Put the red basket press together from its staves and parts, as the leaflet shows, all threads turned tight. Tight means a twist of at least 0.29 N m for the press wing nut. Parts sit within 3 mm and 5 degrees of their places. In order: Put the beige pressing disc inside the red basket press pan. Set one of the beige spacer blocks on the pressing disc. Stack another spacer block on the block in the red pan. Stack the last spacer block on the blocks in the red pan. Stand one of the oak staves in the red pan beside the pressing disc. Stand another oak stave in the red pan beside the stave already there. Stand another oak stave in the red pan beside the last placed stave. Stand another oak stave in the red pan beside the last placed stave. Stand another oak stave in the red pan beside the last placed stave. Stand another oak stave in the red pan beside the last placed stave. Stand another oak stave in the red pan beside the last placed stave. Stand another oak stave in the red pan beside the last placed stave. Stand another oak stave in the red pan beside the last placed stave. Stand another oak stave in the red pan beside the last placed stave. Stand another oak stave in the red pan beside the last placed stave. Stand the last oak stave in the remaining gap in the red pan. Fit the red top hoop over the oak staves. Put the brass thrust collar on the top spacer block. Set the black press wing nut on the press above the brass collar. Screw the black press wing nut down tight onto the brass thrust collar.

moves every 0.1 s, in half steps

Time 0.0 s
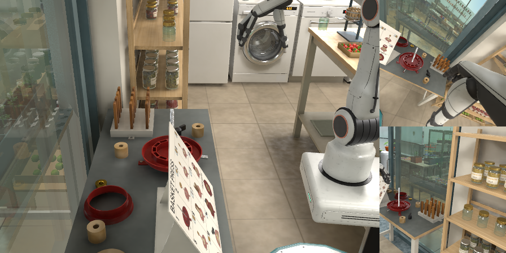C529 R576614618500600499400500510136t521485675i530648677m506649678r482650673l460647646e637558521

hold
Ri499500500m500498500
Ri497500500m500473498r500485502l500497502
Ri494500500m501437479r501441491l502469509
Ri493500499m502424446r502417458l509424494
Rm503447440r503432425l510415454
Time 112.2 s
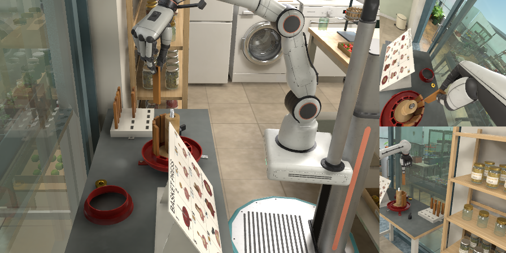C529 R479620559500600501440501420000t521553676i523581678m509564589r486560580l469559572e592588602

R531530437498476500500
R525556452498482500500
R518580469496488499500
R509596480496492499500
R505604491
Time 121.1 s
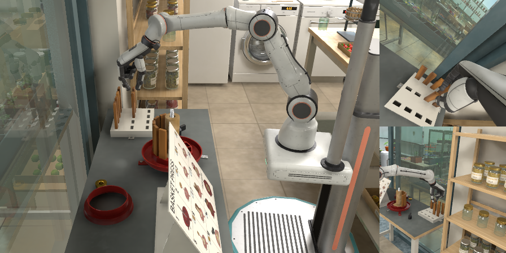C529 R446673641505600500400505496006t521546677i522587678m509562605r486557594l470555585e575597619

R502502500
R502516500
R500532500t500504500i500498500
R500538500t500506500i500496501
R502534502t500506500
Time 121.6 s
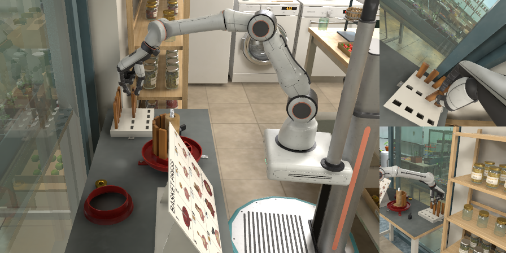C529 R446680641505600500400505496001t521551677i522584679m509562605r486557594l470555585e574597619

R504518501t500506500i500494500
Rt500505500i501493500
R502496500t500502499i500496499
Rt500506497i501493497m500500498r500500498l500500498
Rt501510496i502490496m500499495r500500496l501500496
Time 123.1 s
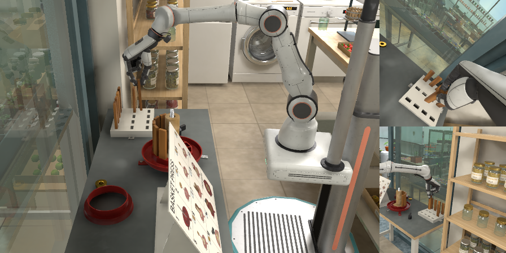C529 R456663631504600501402504482000t521554676i523581679m509562591r486558581l469558573e584592616

R574494424500468500500m500502498l500501499
R575494422498466500500
R577494422498466498500r500502499
R577494422498466498500
R577494420498466498500
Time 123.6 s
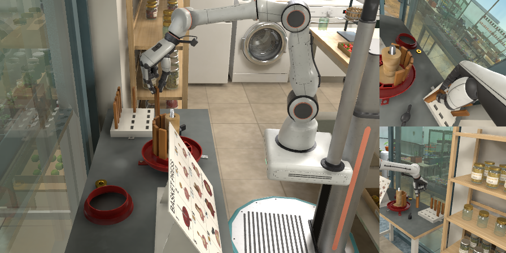C529 R476662610502600502412503452000t521554676i523581679m509564589r486561580l469559572e601585610

R575494422498468498500
R575494422496468499500
R578494424496466499500
R578494424498466498500
R577494422498466498500
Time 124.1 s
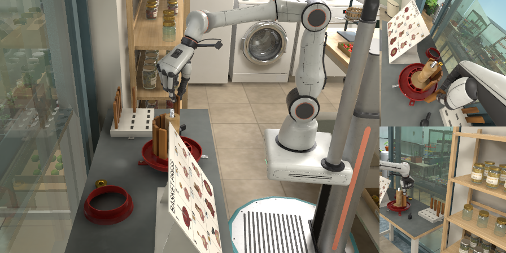C529 R495661591500600502429501430000t521554676i523581679m509564589r486561580l469559572e617583606

R575494422497468496500
R575494422497466496500
R573494422498466498500
R565494422496466499500
R553494421495464497500
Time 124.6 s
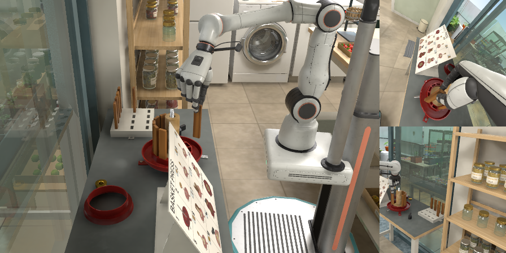C529 R516659568499600501457501410000t521554676i523581679m509564589r486561580l469559572e628583606

R522496428497466496500
R492496432498466498500
R457498440496464499500
R432500448495464497500
R418502454495468497500
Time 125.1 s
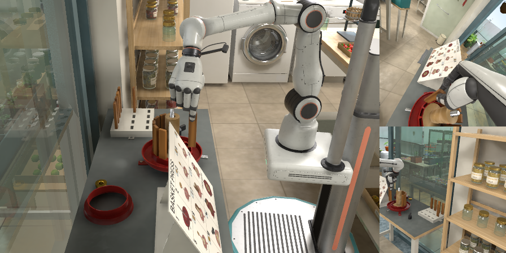C529 R507658551500600500489500401000t521554676i523581679m509564589r486561580l469559572e610584604

R419502459496474499500
R435508471498480500500
R455516480498484502500
R476524489
R491528495498498502500
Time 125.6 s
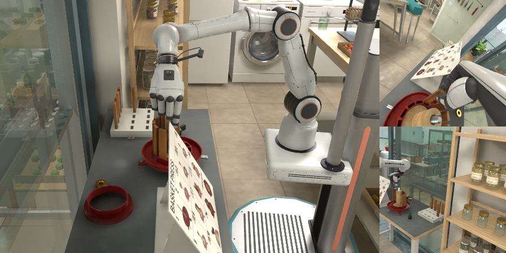C529 R494663544501600499504499400000t521554676i523581679m509564589r486561580l469559572e588589599

R498518500
hold
hold
hold
hold
Rt503510497
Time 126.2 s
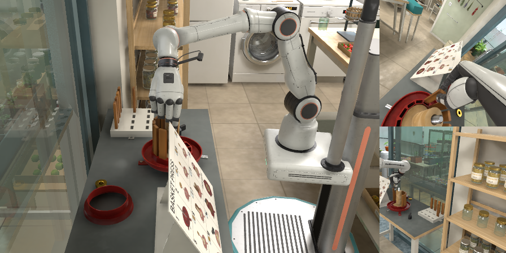C529 R494664544500600499504499400000t521554676i523581679m509564589r486561580l469559572e588590599

R503498504
hold
hold
hold
R501498504
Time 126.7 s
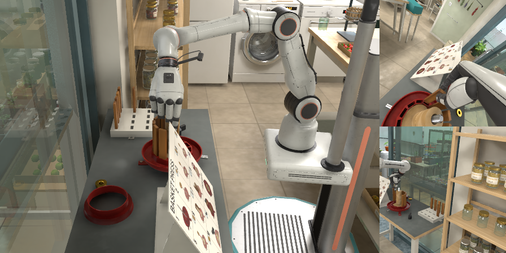C529 R494665544500600499504499400000t522554676i523581679m509564589r486561580l469559572e588590599

R497500507
R495502507498500498500
R493502507
R495504505t501510497
R498506502
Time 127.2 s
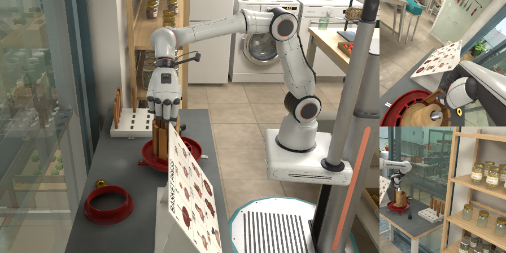C529 R492666545501600498504498400000t522554676i523581679m509564589r486561580l469559572e586590599

R502506502
R502506502
R502506502
R502508502
R502508502502500500500
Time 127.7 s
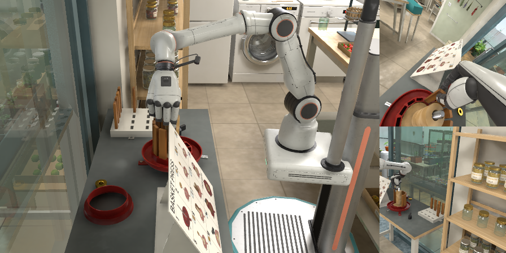C529 R492668545501600498504498400000t522554676i523581679m509564589r486561580l469559572e585591599

R502506500508500501500
R502506498512500502500
R502506500512500502500
R504508499512500500500
R502508498512500500500
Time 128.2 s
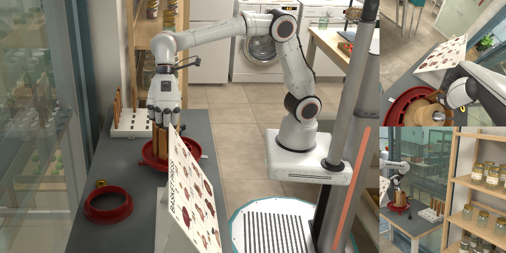C529 R492671545501600509504509400000t522553677i523581679m509564589r486561580l469559572e585591597

R502508498512500500500
R502508500510500501500
R502506500508500501500
hold
hold
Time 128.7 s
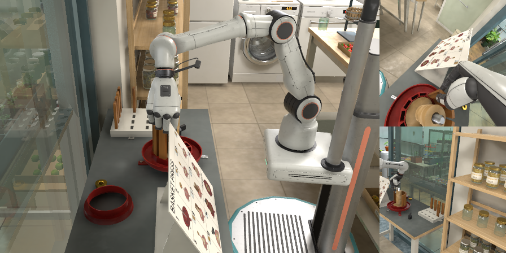C529 R492673545501599516504516401000t522553677i523581679m509564589r486561580l469559572e583592595

hold
Rt500505498i501495498
R504498501t500501500i500499500
Rt500499500i500501500
Rt500499500i499502500
Rt500499500i499503500
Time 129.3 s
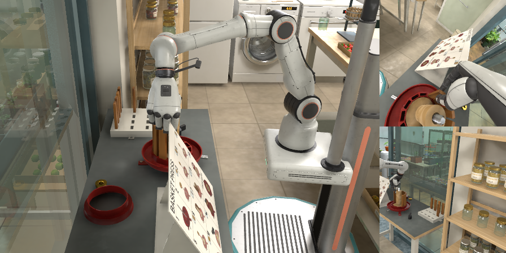C529 R492673545501599516504516401001t522551677i523582679m509564589r486561580l469559572e584592595

Rt500498500
Rt500496500i499505500m500498504r500499502l501498504
Rm500499505r500497509l500498504
Ri500502500m499498511r500499507l501497508
Rm499500507r500499504l500499505
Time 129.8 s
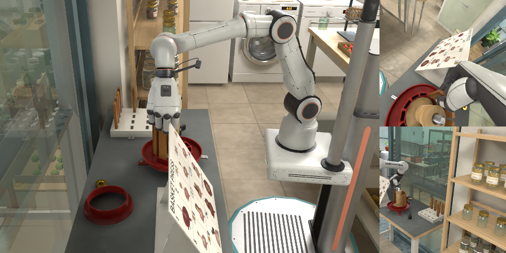C529 R492673545501599516504516401006t521547677i522587679m509562596r486558587l469557578e584592595

Rm500501506r500500503l500500504
Rm500500503l500500502
R502486502t500499499m500500503r500500503l501500502
R502466502m500500503r500500503l501500502
R502452502500502500500t500499500m500500503r500500503l501500502
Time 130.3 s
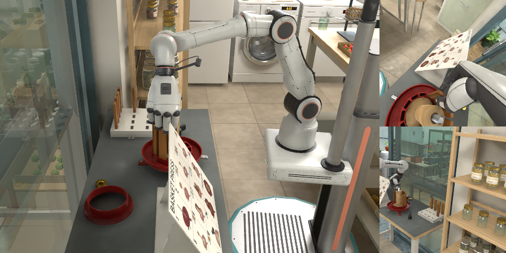C529 R492671545501599516504516401006t521547676i522587679m509562603r486558590l469556582e584592595

R502448502500508500500r500499502
R501442504498514500500r500499502l500499501
R501430506498522500500
R498432514498526500500
R492448527498528500500
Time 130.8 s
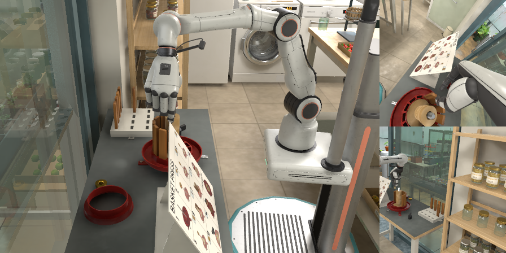C529 R492654546503599515488515402007t521546677i522587679m509562605r486557594l469555584e588590597

R483470547498528500500l501500500
R474490567498528502500
R468502584498530502500
R465506592498532502500
R464510596498534502500
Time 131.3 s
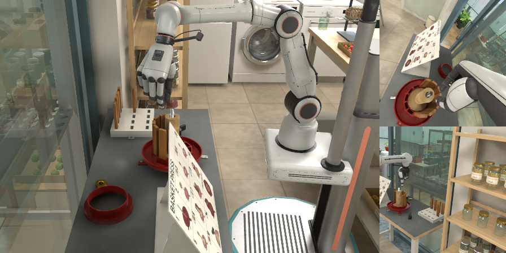C529 R484651564506599511461513409007t521546677i522587679m509562605r486557594l470555584e590588602

R462512601498534502500
R462510599498534502500
R462512599500534502500
R464512596501534504500
R464510596501534504500
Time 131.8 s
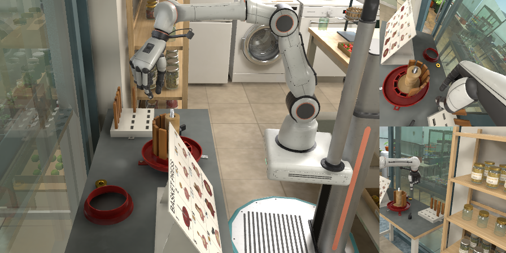C529 R473654590508599507433511426007t521546677i522587679m509562605r486557594l470555584e589589608

R464510596501534504500
R462512597501534504500
R462512599501534504500
R464508596501532504500
R464510594501532504500
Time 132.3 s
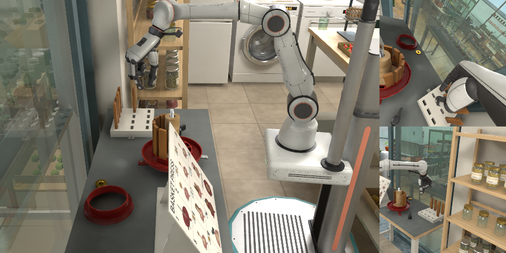C529 R462658616508600503413508451007t521546677i522587679m509562605r486557594l470555584e584591614

R462510597501534504500
R462510597501534504500
R462510597503534506500
R465512592503534506500
R468514582503530504500
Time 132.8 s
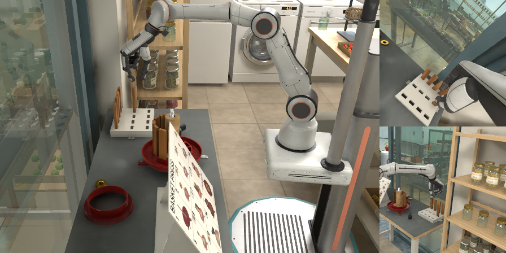C529 R451661642506600500402506482007t521546677i522587679m509562605r486557594l470555584e577596620

R474524567503524504500
R480538545503516504500
R488544528502510502500
R496542511502504502500
R500528502502502502500
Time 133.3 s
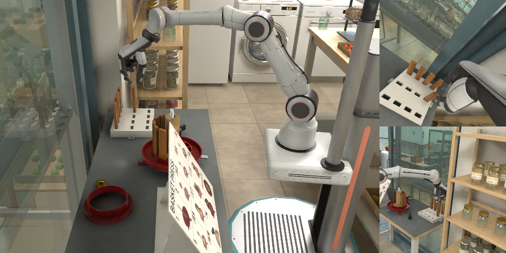C529 R446671654505600499400505496007t521546677i522587679m509562605r486557594l470555584e572600624

hold
hold
hold
hold
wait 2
R500498498
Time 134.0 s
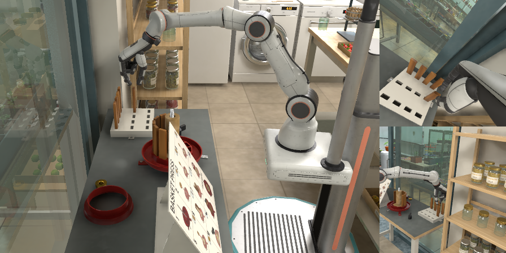C529 R446672654505600500400505496007t521546677i522587679m509562605r486557594l470555584e573599624

hold
R502500498
hold
hold
R502516500
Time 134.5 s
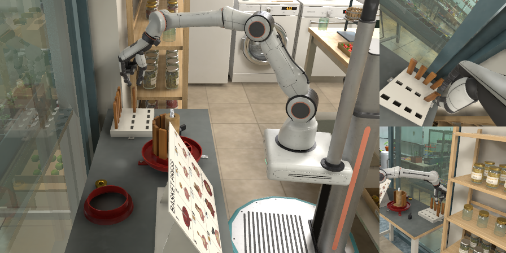C529 R446673653505600500400505496007t521546677i522587679m509562605r486557594l470555584e572599624

R500534500t500503500i500495500
R500540500t500505500i501493500
R500532500t500505500i501493500
R504518499t500505500i501493500
Rt500501500i500497499
